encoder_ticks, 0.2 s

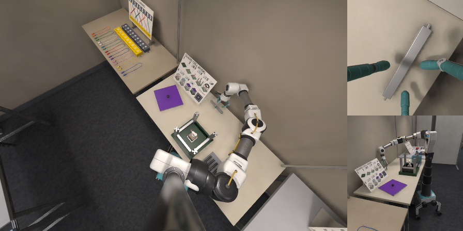R joints 79 22 -102 43 -85 72 -128, 686 -166 904, -1 0 -100, 86 -52 -1, 59, tips 0 -36 199, 31 18 199, -31 18 199. Torso joints 493. Base. Head 24 69. Camera 31 16 1992, 33 15 -93, 40 -92 0
2948,2300,893,2536,1078,2870,594,59,0,-36,199,31,18,199,-31,18,199,493,0,0,2048,2319,2830

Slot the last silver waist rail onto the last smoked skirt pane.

2938,2294,892,2525,1074,2857,584,59,0,-36,199,31,18,199,-32,18,199,493,0,0,2048,2319,2830
